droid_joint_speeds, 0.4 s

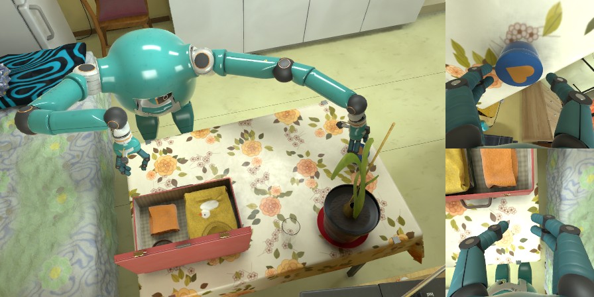R joints 137 62 -77 110 -80 91 -11, 498 -85 179, 22 1 -98, 0 -100 -1, 37, tips 0 -28 146, 12 26 147, -12 26 147. L joints 86 93 -61 34 99 -71 -80, 517 777 53, 23 22 -95, -71 70 -1, 90, tips 0 54 146, 12 -53 147, -12 -53 147. Torso joints 315. Base. Camera 1206 162 1290, -55 6 -84, 18 98 -5

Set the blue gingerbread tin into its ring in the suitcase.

[0.00, 0.00, 0.00, 0.00, 0.00, 0.00, 0.00, 0.70, 0.000, 0.000, 0.000, 0.000, 0.000, 0.000, 0.000, 0.000, 0.000, -0.03, -0.06, 0.01, -0.07, 0.01, 0.03, -0.04, 0.22, 0.000, -0.008, 0.000, 0.000, 0.006, 0.000, 0.000, 0.006, 0.000, 0.000, 0.000, 0.000, 0.000]
